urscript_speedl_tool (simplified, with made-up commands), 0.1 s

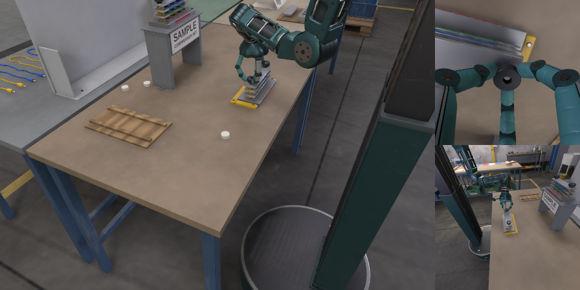R 117 539 1008, -1 100 0, -68 0 -74, 28, tips 0 -23 152, 19 11 152, -19 11 152. Base. Camera 1442, -1 65 76, 100 2 0

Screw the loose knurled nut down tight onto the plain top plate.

speedl(in_tool([0.000, 0.000, 0.000, 0.03, 0.01, 1.61]), a=5)
rq_move(231)
set_thumb([0.000, -0.022, 0.011])
set_index([0.027, 0.013, 0.013])
set_middle([-0.030, 0.021, 0.019])
set_base([0.000, 0.000, 0.00])
